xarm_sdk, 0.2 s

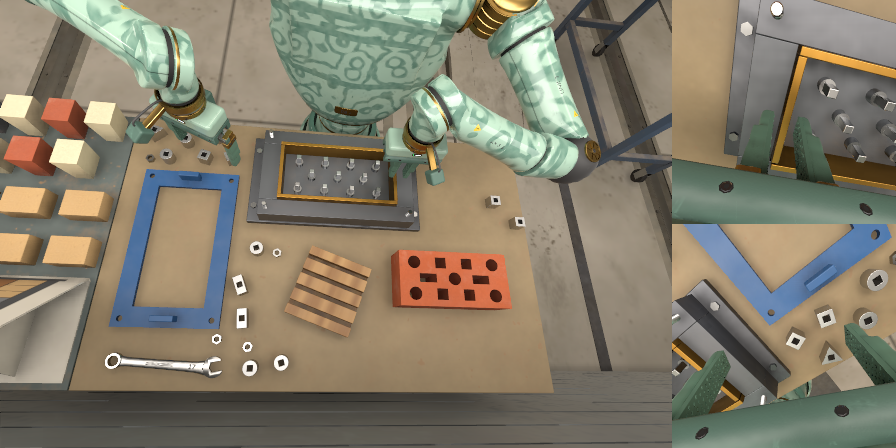R 392 -265 138, 0 0 -100, -29 -96 0, 110. L 343 127 93, 1 0 -100, 12 -99 0, 20. Base. Camera 697 -23 691, -33 5 -94, -15 98 10
right.set_servo_cartesian([391.5, -264.8, 138.2, -179.8, 0.0, -16.9])
right.set_gripper_position(850)
left.set_servo_cartesian([343.3, 127.5, 92.8, 179.7, -0.7, 7.1])
left.set_gripper_position(158)
base.move(0.0, 0.0, 0.0)

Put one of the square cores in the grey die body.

right.set_servo_cartesian([391.7, -264.6, 138.3, -179.8, 0.0, -16.9])
left.set_servo_cartesian([347.6, 167.4, 102.0, 179.9, -0.6, 7.7])
left.set_gripper_position(182)
